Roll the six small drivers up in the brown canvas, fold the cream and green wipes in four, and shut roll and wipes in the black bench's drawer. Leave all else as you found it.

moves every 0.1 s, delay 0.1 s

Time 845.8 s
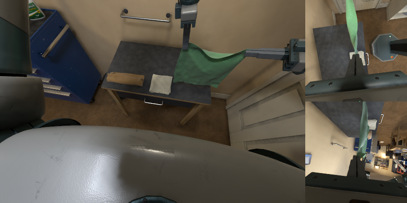C565 R600593351415531543455500411002e666554239 L536595361517598497485500401002e450493340

hold
R499499498 L499499498
R499499497499500501500 L499500497
R500500494498500501500 L499501494499500500500
R500502491497500502500 L498502491497500501500
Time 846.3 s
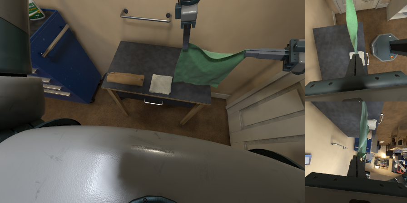C565 R600593351415531543455500411002e666554239 L537596360517598497485500401002e450493339

R501503488496500502500 L498503488496500501500
R501504485495500502500 L498504485494500501500
R502505482494500503500 L499506482493500501500
R502506479493500503500 L499507479492500501500
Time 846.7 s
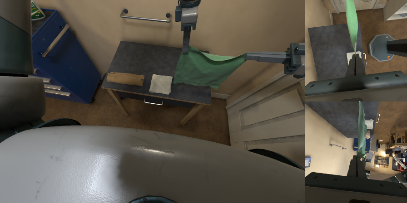C565 R601595346414531541455493411002e666554236 L536597356516598491485493401002e450495341

R502507477492500504500 L499508476491500501500
R503508475492500504500 L498509474490500501500
R502509475491500505500e500504487 L498510475490500501500e498525513
R501510477491500504500e500506489 L498511477490500501500e498527514
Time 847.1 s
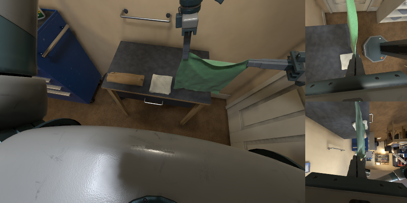C565 R602598339413530538455483412002e666554230 L536600348515597481485483403002e450500344

R499512480492500504500e499506492 L497512480491500501500
R497512483493499504500e499506495 L496512483491500501500
R496512484493499504500e500507496 L496512484492501501500e501514506
R496512485493500503500e499508496 L496512484492500501500e503519508
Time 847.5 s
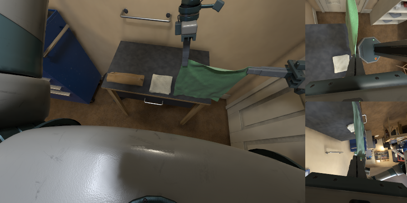C565 R602601333411530536457474414002e666555228 L536604343513595472486474405002e449505347

R497513485493500503500e499507496 L497512485493500501500
R497514485493500503500e499508497 L496513485492500502500
R497514487493500503500e499509498 L497512488493500501500
R497511493e499509501 L497511493
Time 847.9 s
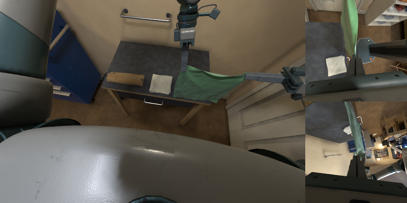C565 R601606328410529533458465417002e666557226 L535609337512592462486464408002e450512349

R498510497e499511503 L499509498
R499509501 L499509501
R499509502 L499509502
R500509503 L499509502
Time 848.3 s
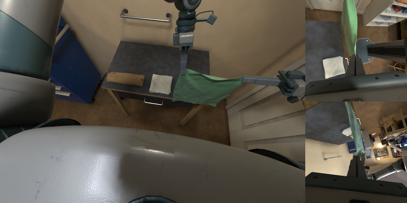C565 R601610328410529532458463417002e666559226 L535612337512591461486462408002e450515350

R500508504 L499508504501500500500
R501508508501500499500 L500509509502500500500
R501508513502500499500 L501509514503500500500
R502509519503500499500 L502509518503500500500
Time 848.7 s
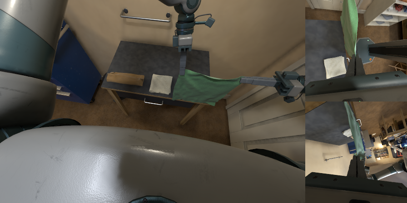C565 R601613330410529532458463417002e665563228 L535615340512592462486464408002e451517351

R503509521504501498500 L503509521504500499500
R503509522504501498500 L503509523504500499500e508507501
R503508522504501497500 L503509523505500499500
R503509523504500498500 L503509523505500499500
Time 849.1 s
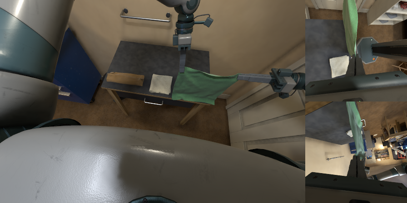C565 R603617338411529534457468415002e664571233 L537619348512593466486468406002e453520351

R503510524504500498500 L503510524505500499500
R503511526504500498500 L503512526505500499500
R503512526504501497500 L503513527505500499500
R503513527505501497500 L504513527506500499500e512510501
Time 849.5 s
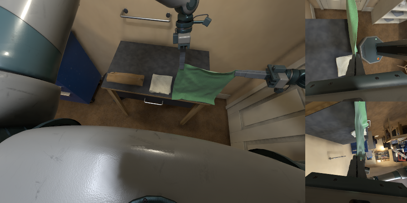C565 R604621347411530535457473414002e662579240 L538623357513595471485473405002e455524352

R503513527505501497500 L504513527506500499500
R504513527505500497500 L504512527506500499500
R504513526505500497500 L504513527506500499500
R504514526504500497500 L503515527506500499500
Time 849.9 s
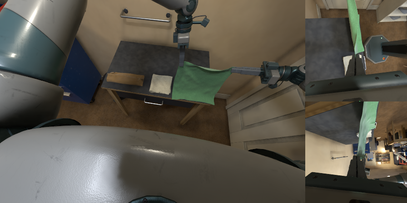C565 R606626357412530537456480412002e659586248 L540628366514596477485479403002e458528353

R503516526505501497500e489516528 L503516527506500499500
R503516526505501497500 L503517527506500499500
R503517526505501497500 L504517526506500499500e514516500
R504517525504500497500 L504517526506500499500
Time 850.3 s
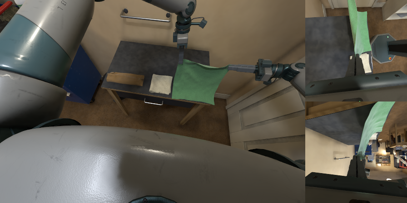C565 R607631364413530539455485412002e656589254 L541633374515597482485484402002e460532353

R504517525505500497500 L504516526506499499500
R503517525505500497500 L503517526506500499500
R503517525504501497500 L503518525505500499500
R503517524504501497500 L502518524505500499500
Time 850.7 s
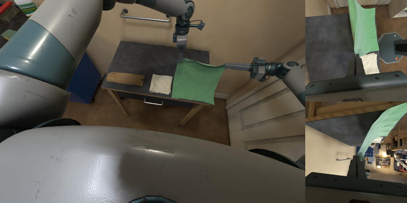C565 R609637373414530540456491411002e651595263 L543639383516598488485491402002e463537353

R503517523504501498500 L502518523505500499500e514520498
R502516521504500498500 L502516522505500499500
R502514519503500498500 L503514520505500499500
R502513517503500498500 L502512517
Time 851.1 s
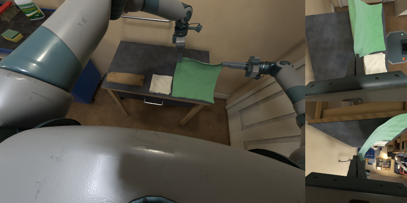C565 R610644382414530542455496411002e644599275 L544646392517598493484496401002e468545352

R502510514503501498500 L501511514504499500500
R501508511 L501508511
R501505508502501498500 L501506508503500500500
R500504505e491501511 L500504505e504517499
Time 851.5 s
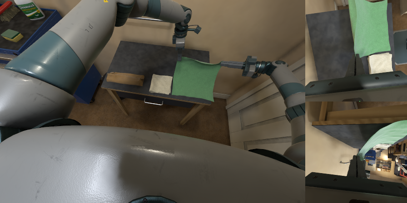C565 R611647387415530543455499411002e639601281 L545650397517599497485499401002e470549352

R499502503e493500514 L499502504
hold
hold
hold
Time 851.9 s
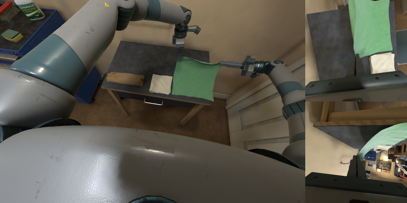C565 R611648388415531543455500411002e638601282 L545651398517599497485500401002e470552352

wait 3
R499498498501499500500 L498498498
R499498496 L498498497
R498497494502499500500 L498497495501500499500
R498496492502499501500 L497497492502500499500
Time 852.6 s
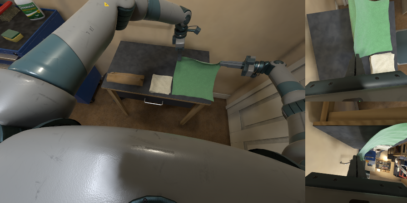C565 R611648387415530543455501410002e638601282 L545651397517599498485500401002e469551352

R497495489503499501500 L496496490503500500500
R497495487504498502500 L496495487503500500500
R497495485505498502500 L495494486503500500500
R497495483506497502500 L495495485504500499500
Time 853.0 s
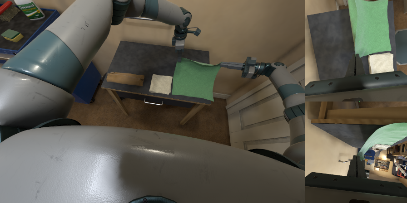C565 R611647384413527542457504410002e640602279 L544650394517598501485504401002e466546353

R496497482508497501500 L495497483506500499500e489488502
R495499480511497500500e500513487 L494499482508500499500e488489502
R495500479512497500500e498515485 L494500481509500499500e487491502
R496501478513497499500 L494500480510500498500e488492502
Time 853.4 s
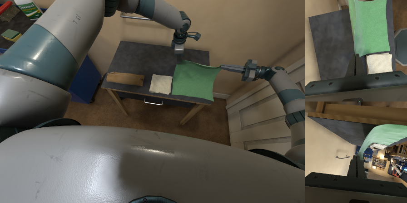C565 R610647378412523542460511409002e641604274 L543649389518598508485511402002e463542353

R496502477513497499500 L495502479511500498500e490494501
R496504476514496499500 L495504478511500498500e492497501
R496506475515496498500 L495506476512500498500e492505502
R495508474517496498500 L495508475513500498500e494509502
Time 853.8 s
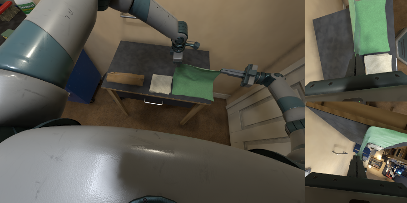C565 R609648371411517542463526411002e642608267 L542650383520596521485524404002e459538354

R495510473517496498500 L495509474514500498500e496513502
R495511473517496498500e490520487 L495510475514500498500e501513501
R495512473517495497500e488520490 L495511475514500498500e504516501
R495516473518495497500e487519493 L495515474514500498500e507522500
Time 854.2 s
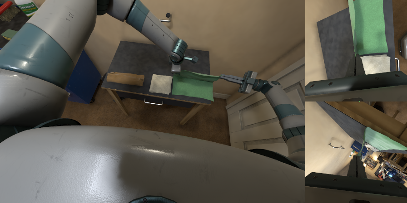C565 R607652363409511540468544416002e641613261 L541654374522591535486539409002e457541355

R495517473518495497500 L496516474514500497500e509526500
R495518473518495497500e492508500 L496517475514500497500e509532499
R495518474518495497500e490512499 L496517476514500497500e506540498
R495518475517495496500e489513499 L496517476513500498500e503548497
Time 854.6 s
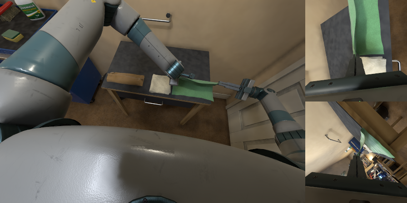C565 R606658354407506537474562426002e637619258 L539660366525583549487553416002e459550355

R495519476517496496500e489514499 L496517478513500498500e503549496
R496518478516497495500 L496517480512500498500e503551493
R496519478516497495500 L496519481512500498500e501553491
R496519480516497495500 L496519481512500498500e498555489
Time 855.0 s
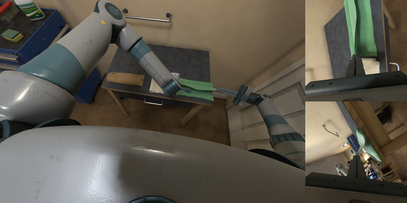C565 R605666345406503533482578440002e634623255 L538667358527574562488566426002e460569353

R496518483514497496500 L497517484510500498500e497550488
R496516487511497496500 L497515487508500499500e497541489
R497514489509497497500 L497513491506500499500e497533490
R497512491508497497500 L498512492505500499500e497528491
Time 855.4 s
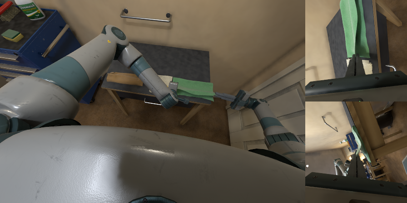C565 R604671341405503531486586451002e632625256 L538672354528568568489573432002e459582350

R498511492507498498500 L498510493504500499500e495526491
R498508494506498498500 L498508494504500499500e495523492
R498506495 L498506495e496516494
R498503496503499499500
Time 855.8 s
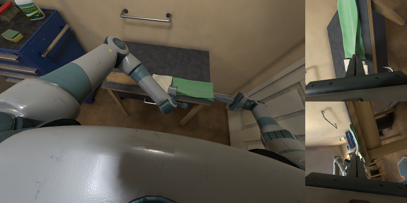C565 R604675339404502529489590458002e630626259 L537675352529564571490576436002e458591347

L499501499
L499500499
hold
hold
R499497500500500500514 L499498500500500500514
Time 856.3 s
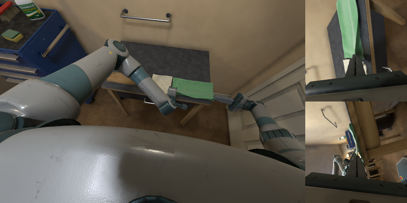C565 R604676338404502528490591459002e629626260 L537676352529563572490577436002e457593346

R499496500 L499497501
R499495501 L499496502
R500495500 L499496501
R505496498 L498496497
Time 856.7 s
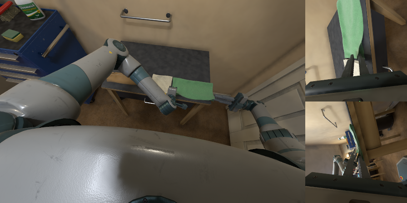C565 R604675339404502528490591459016e629626260 L537676352529564572490576436016e457592347

R511497496 L496496492
R516498494 L495496489
R517498494500500500503 L494497487
R517498493 L494497487
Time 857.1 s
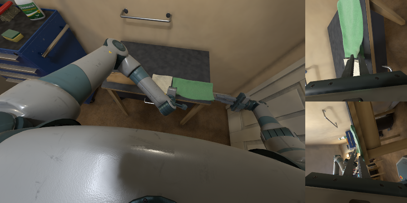C565 R608675338404502528490591459017e629625264 L536675350529564572490576436016e456593347

R515497494 L494497487
R510499494501504498500 L495494491496500500500
R504500494502508497508 L496490496492500501500
R500501491503514496500 L497484500486500503500e488472513
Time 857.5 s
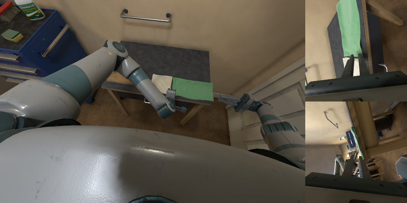C565 R613675336404502530489591460019e630623266 L535674346529564571490576435016e456594346

R498500491503518495506 L497480502481500503500e483463516
R497500491504521495500 L492476505478500503500
R498500491504523494506e497511422 L484474508477500503504
R498500491505523494500e489511427 L470473513479500502500
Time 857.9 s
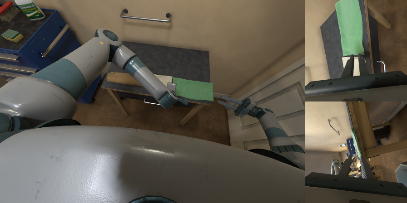C565 R613676334411506546488593465033e634626242 L533668347526578557488562422016e450583351

R499500490505523494505 L458473518482500501505
R499501490505523494500e477512438 L449475521484500501500
R499501490504523495505e469516443 L445476523486501501503
R499502491504523495500e463517448 L443477523487501500500
